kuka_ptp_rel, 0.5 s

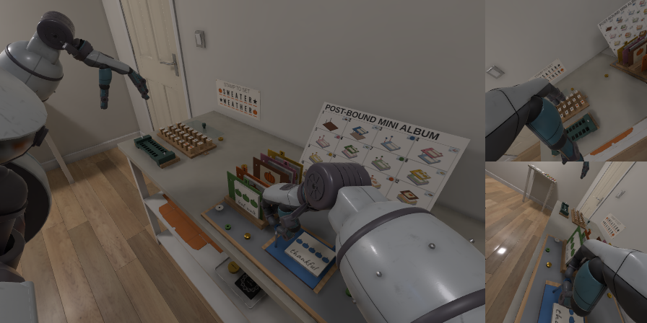R joints 122 60 -83 123 101 -56 -18, 605 -106 871, 1 4 -100, 21 98 4, 3, tips 24 40 134, 27 71 137, 9 56 78. L joints 10 77 70 125 89 -98 23, 490 527 1084, 0 0 -100, -100 0 0, 119, tips 21 14 152, 30 -130 154, 6 -130 154. Torso joints 270. Base. Camera 279 -374 1353, 53 65 -55, 76 -65 -3

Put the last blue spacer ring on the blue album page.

R: PTP_REL {A1 -0.79, A2 0.06, A3 -0.25, A4 0.15, A5 -0.79, A6 0.56, A7 -0.07}
R: GRIP(0.0)
